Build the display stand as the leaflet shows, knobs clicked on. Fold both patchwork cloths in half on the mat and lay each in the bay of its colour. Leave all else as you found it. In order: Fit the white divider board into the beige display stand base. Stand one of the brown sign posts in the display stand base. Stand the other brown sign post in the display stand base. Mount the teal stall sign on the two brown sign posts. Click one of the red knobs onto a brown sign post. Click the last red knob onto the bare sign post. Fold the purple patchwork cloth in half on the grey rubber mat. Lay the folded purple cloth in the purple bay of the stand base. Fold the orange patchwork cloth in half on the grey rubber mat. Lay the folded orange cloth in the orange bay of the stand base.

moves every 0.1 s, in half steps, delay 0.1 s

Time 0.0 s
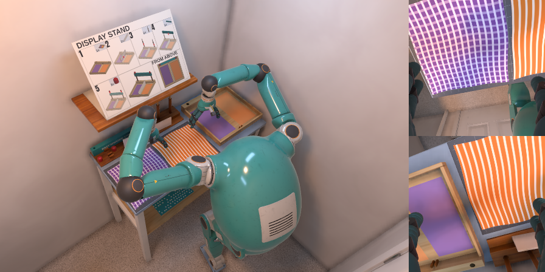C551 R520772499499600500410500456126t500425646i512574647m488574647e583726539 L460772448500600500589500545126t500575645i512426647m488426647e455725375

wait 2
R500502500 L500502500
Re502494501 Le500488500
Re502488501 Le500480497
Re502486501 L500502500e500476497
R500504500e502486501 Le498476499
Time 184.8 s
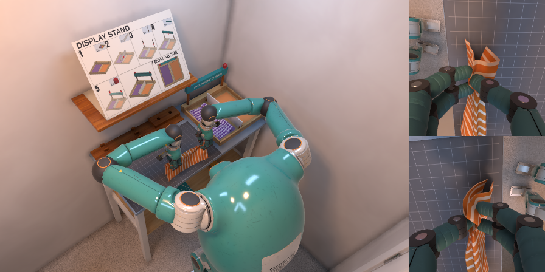C551 R517791476497600504565505424000t500492643i512507646m488507645e591741498 L482791446496600504436494576000t500500644i512487645m488490646e431727392

R461552546 L459554545e506520506
R464550546 L461550546
R464546546 L462544544
R466540542 L465540539502500501500
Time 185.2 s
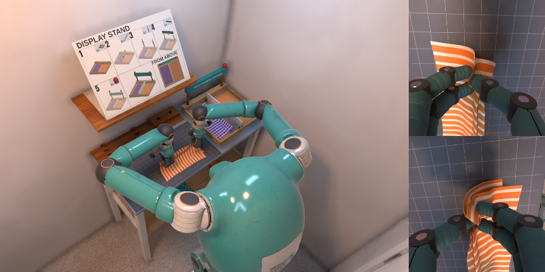C551 R509803487496600504565506424000t500492643i512507646m488507645e586745496 L473802457496600504436494576000t500500644i512487645m488490646e432732394

R468532539 L466532538
R470526535 L470528535
R472524532 L471524531
R482516521 L480516520
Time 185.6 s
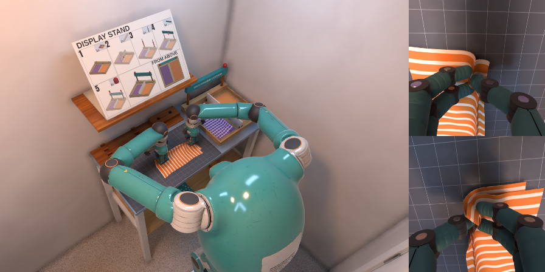C551 R502810495496600504564506424000t500492643i512507646m488507645e580748493 L466809465496600505436494576000t500500644i512487645m488490646e434736397

R494506510
hold
L500500500
hold
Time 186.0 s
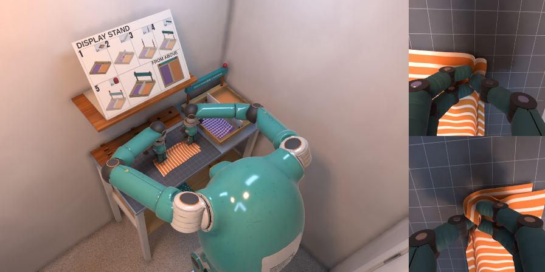C551 R500811497496600505565506424000t500492643i512507646m488507645e577748492 L465810467496600505436494576000t500500644i512487645m488490646e435738398

hold
R499500502 L499498502
R498498503t500510495i500492496m500492497 L498496503t500490494i500507498m500510496
R497496505t500498499i500503499m500503500 L497494505t500505499i500499500m500499499
R494494506t500487502i500513501m500514502 L495496504t500520502i500492502m500490501
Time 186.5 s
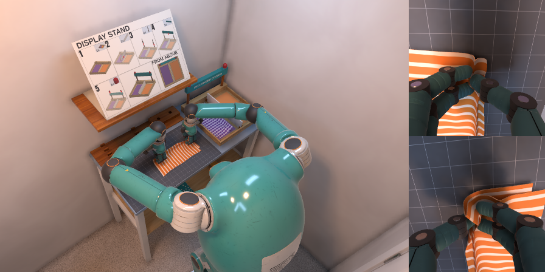C551 R500811497496600505564506424000t500492643i512507646m488507645e577748492 L464810467496600505436493576000t500501644i512487645m488490646e435737398

R495494504t500484502i500515501m500516501 L495496504t500523502i500490502m500487501
R495494504t500486502i500513501m500514501 L497494505t500519501m500488501
R497486505t500493501m500507501 L497486505t500509500m500494500
R495476504m500502500 L497476505t500502500m500498500
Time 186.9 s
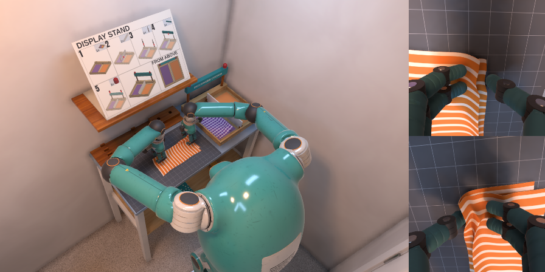C551 R499810498496600505564506424026t500478645i512521646m488521646e576747492 L463809468496600505436493576026t500522645i512479647m488479646e435737399

R496468502i500501500 L497468505
R499466502 L498466503
R499476502 L499476502
hold
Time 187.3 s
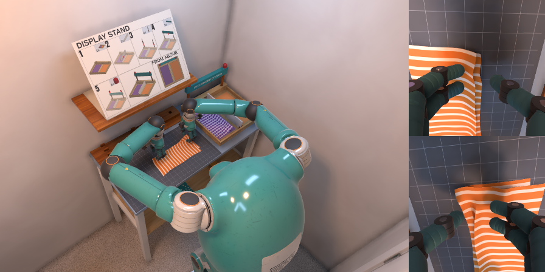C551 R498803499496600505564506424030t500476646i512523646m488523646e576744493 L463803469496600505436493576030t500524645i512477647m488477646e435734399

hold
hold
R493508507495500497500t500496500i500504500m500505500 L499508502495500497500t500501500i500499500m500499500
R487518513491500492500t500494500i500506500m500507500 L500518504491500492500
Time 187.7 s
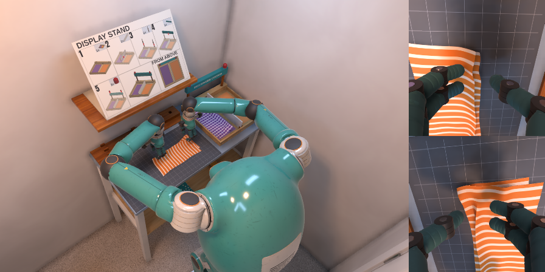C551 R498803500497600503565505424032t500475646i512524646m488523646e574744493 L463802469497600504436495576030t500524645i512477647m488477646e435734399

R484526514491500492500 L498526506489500491500
R486528510493500493500 L498528506491500492500
R493530507m500501500 L501530503
R498530503 L502532501
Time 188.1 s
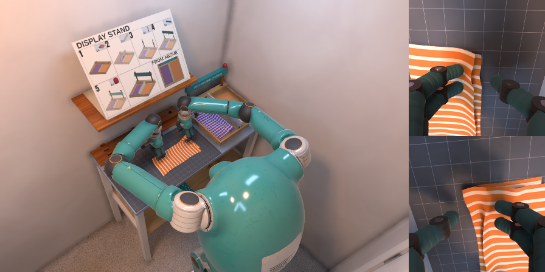C551 R495808502502600498565497424042t500470646i512529646m488529646e568745490 L462807470503600497436504576031t500525645i512476647m488476646e438736402

R500528500500500500500 L500530500
R500524500 L500524500
R500514500 L501514498
R501512498
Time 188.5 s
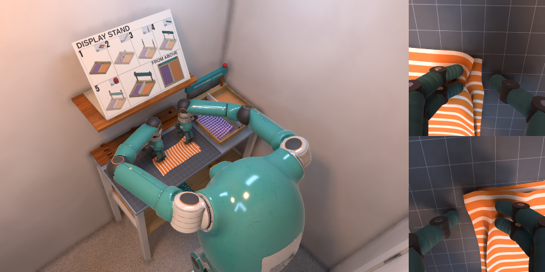C551 R495813502502600498565497424042t500470645i512530646m488529646e567747488 L463812470502600498436503576031t500525645i512476646m488476646e439739402

hold
hold
Rt500504500i500496500m500495500 Lt500496500i500504500m500504500
hold
Lm500504500
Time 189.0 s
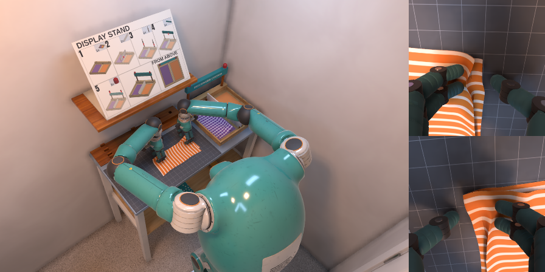C551 R495813502501600498564498424041t500470645i512529646m488528646e567747488 L463812470502600498436503576030t500525645i512477646m488477646e439739402

Rt500505500i500496500m500495500 Lt500495500i500504500m500505500
Ri500496500m500495500 L501512498498500499500i500504500
Rt500500501i500496500m500495500 Lt500495500i500504500m500505500
Rt500499500i500496500m500495500 L501512498t500494500i500504500m500505500
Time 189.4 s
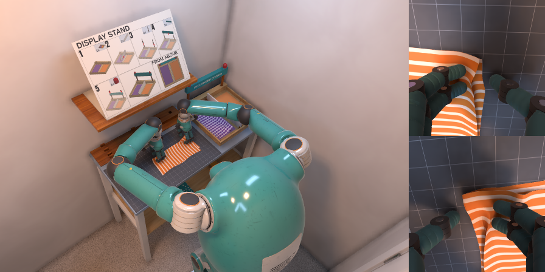C551 R495813502501600498564498423038t500471646i512527646m488525647e567747488 L462812471502600498435503576026t500524646i512479646m488481647e439739402

Rt500499500i500496500m500495500 Li500505500m500505500
Rt500501500i500496500m500495500 Lt500493499m500505500
Rt500501500i500496500m500494500 Lt500493499i500505500m500505500
Rt500501500i500496500m500499500 Lt500493499i500505500m500506500
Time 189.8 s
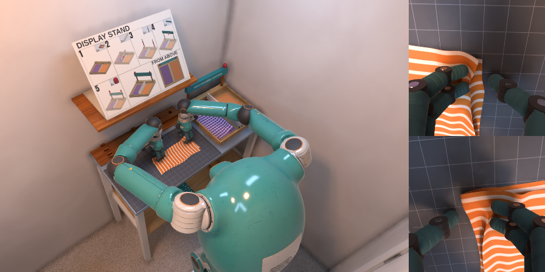C551 R495813502502600498564497424037t500470645i512524646m488523647e567747488 L462812471502600498435502576021t500522646i512482647m488485647e439739402

Rt500501500i500496500 Lt500493499i500505500m500506500
Rt500501500i500496500 Lt500494500i500505500m500506500
Rt500501500i500495500 L497512501t500495500i500505500m500501500
Rt500501500 Lt500495500i500505500m500499500
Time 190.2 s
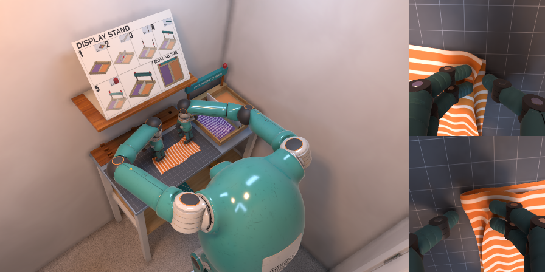C551 R495813502502600498564497424036t500469645i512522647m488523647e567747488 L463812470503600497436504576009t500514646i512486647m488489647e439739402

Ri500499500 Lt500494500i500501500
Rt500506499i500496499m500495499 Lt500495500
Rt500513497i500491497m500490497 Lt500495500
Rt500520494i500485495m500485495 Lt500494500i500501500
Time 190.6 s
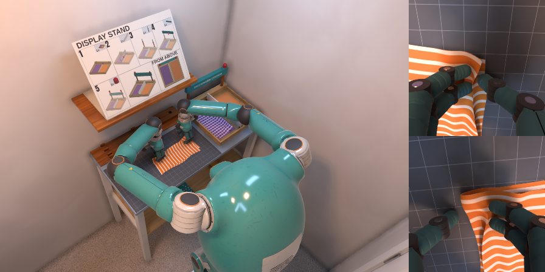C551 R495813502502600498564497424034t500471645i512521646m488521647e567747488 L463812470503600497436504576005t500509646i512485647m488488647e439739403

Rt500518494i500486495m500486495 Lt500494500
Rt500513496i500488497m500489497 Lt500493499
Rt500507498i500491498m500491498 Lt500491496i500508498m500507498
Rt500506499i500493499 Lt500485491i500514495m500513495
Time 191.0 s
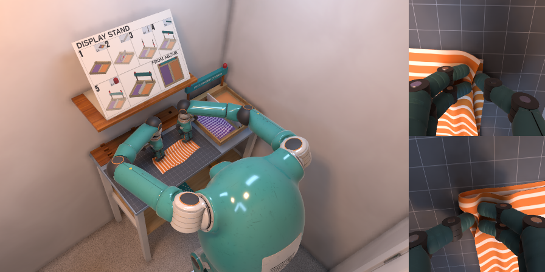C551 R495814502502600497565497424001t500490640i512508642m488508642e567748488 L462812471502600498435503576003t500506647i512483647m488487647e439739403

Rt500506499i500493499m500493499 Lt500480488i500519493m500517493
Ri500492499m500493499
Rt500507498i500491498m500492498 Lt500482489
Rt500508497i500490497m500492497
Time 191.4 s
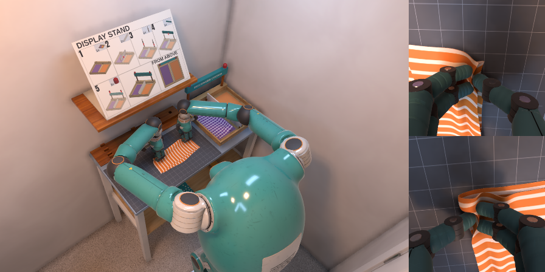C551 R495813502502600498565497424000t500490641i512507644m488505643e567747488 L463812470503600497435504576000t500504645i512487646m488489646e439739403

Rt500509497m500491497
Ri500490496
R502500501t500510496 L498504499
R503488499502500501500i500489496m500490496 L500490496502500501500
R504476498503500502500i500489496 L503478495504500505500
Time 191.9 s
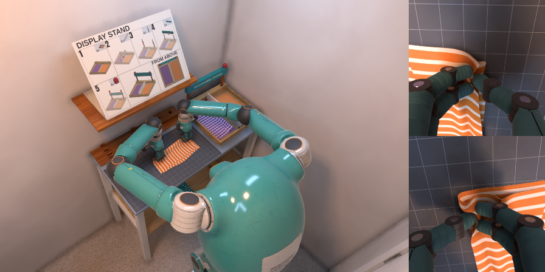C551 R495813502502600498565497424000t500490642i512506644m488505644e567747488 L463812470503600497436504576000t500503645i512489646m488490646e439739403

R505470496503500502500 L503472495504500505500i500512495
R505480496502500504500t500511495m500490496 L503480495503500502500
R502494497i500490496 L502492497
Rt500512495m500489496
